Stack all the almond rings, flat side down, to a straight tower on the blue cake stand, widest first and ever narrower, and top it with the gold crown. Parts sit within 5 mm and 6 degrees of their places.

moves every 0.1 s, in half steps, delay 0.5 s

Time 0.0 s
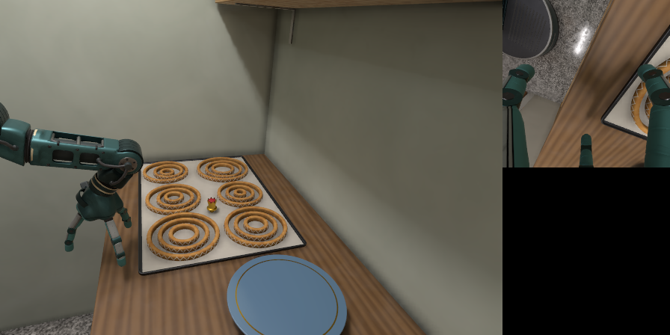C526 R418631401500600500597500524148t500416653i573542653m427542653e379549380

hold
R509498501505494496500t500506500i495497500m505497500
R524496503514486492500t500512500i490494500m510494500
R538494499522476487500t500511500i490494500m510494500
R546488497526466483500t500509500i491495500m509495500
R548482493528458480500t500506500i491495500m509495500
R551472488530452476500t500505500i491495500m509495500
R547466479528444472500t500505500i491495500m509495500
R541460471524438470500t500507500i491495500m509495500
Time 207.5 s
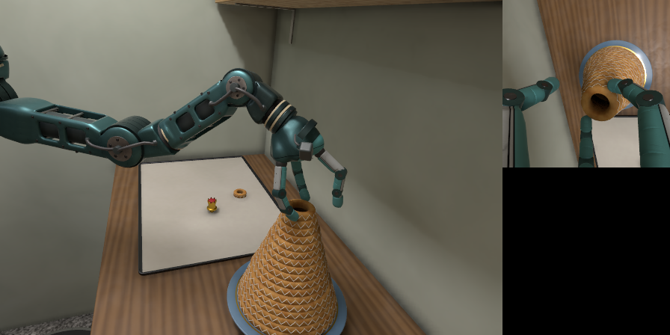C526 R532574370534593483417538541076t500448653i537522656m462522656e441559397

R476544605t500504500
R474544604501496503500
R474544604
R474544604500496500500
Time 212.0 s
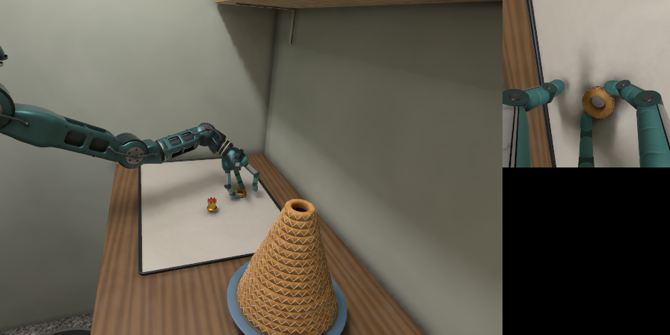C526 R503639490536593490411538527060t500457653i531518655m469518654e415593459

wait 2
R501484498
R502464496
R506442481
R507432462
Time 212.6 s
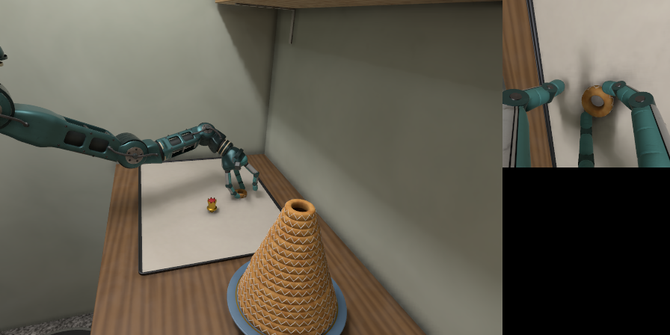C526 R503638490536593490411538527058t500457653i530517657m470517657e415593459

R513428438500502500500
R520430422499504502500
R521432413499506502500
R521432413
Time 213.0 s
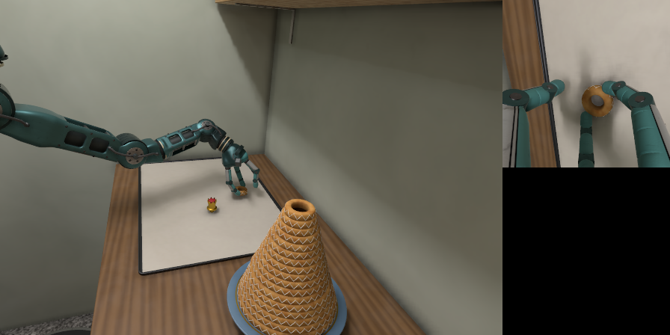C526 R503632489536593490411538527058t500457653i530517657m470517657e415593458

R521432413498504499500
R521430413498504499500
R519432413500504500500
R519432413500504500500
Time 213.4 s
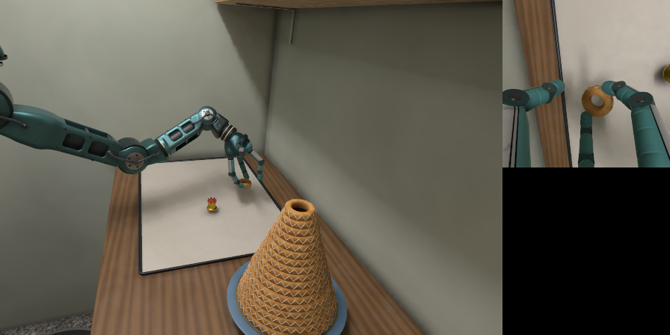C526 R507617474535593489412537529058t500457653i530517657m470517657e419595452

R521432413500504500500
R521432413500506500500
R520434411
R520434411500504500500
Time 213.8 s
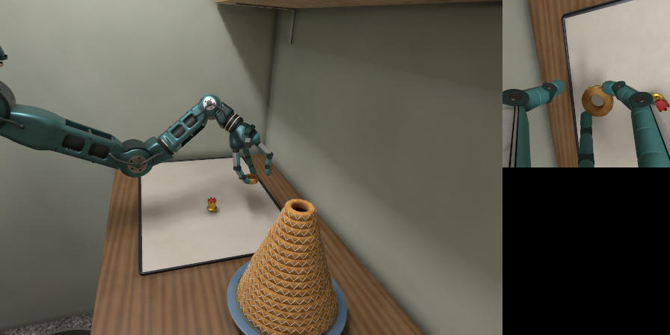C526 R511603456535593488412537531058t500457653i530517657m470517657e425592444

R521436409500504500500
R521438407498504499500
R522440405498504499500
R521442407500504500500
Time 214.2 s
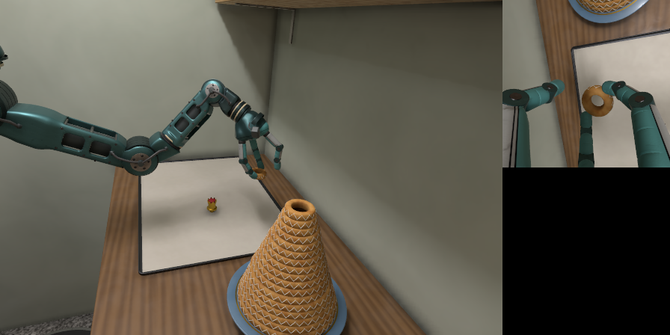C526 R515591440535593487413537534058t500457653i530517657m470517657e430587438

R523448403500504500500
R524454402500504500500
R523462397501504498500
R524470395501504498500
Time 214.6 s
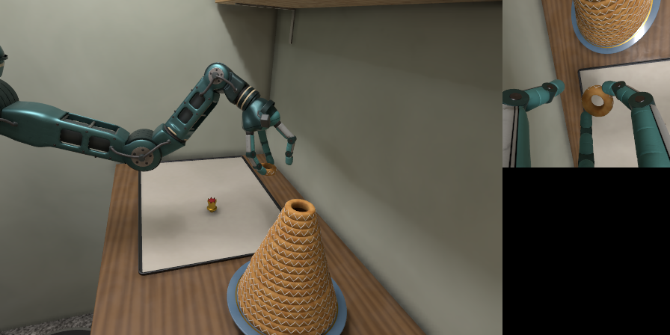C526 R520576418535593486414537536058t500457653i530517657m470517657e438576426

R524486395500504500500
R523496397498504499500
R520504411
R517508427
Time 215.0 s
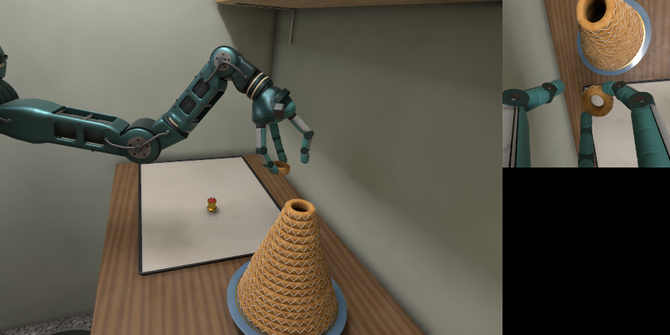C526 R524568400534593485415537538058t500457653i530517657m470517657e441567416

R512514451
R505518472501502498500
R502514490
hold
